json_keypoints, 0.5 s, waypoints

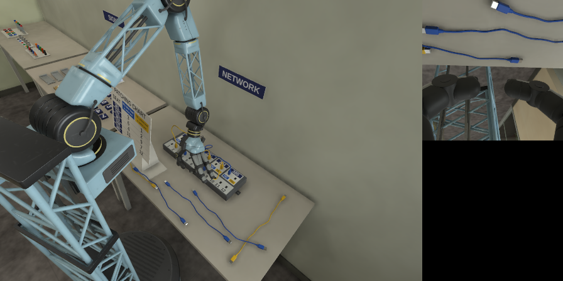R 374 -210 179, -42 -4 -91, -21 -97 14, 27, tips 0 -26 157, 30 125 157, 0 24 160, -30 123 159. Base. Camera -250 -558 1050, 68 26 -69, 41 -91 6
{"arm": {"points": [424.4, -205.3, 287.2, 378.5, -187.5, 175.3, 369.0, -232.6, 181.7], "thumb": [0.0, -26.2, 157.5], "index": [30.3, 124.9, 156.8], "middle": [0.0, 23.6, 159.7], "ring": [-30.3, 122.7, 158.9]}, "base": [0.0, 0.0, 0.000]}

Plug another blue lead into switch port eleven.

{"arm": {"points": [386.2, -238.2, 246.1, 367.1, -224.3, 126.1, 334.9, -257.4, 136.7], "thumb": [0.0, -26.3, 157.5], "index": [30.3, 125.0, 157.3], "middle": [0.0, 23.9, 159.8], "ring": [-30.3, 124.1, 157.4]}}
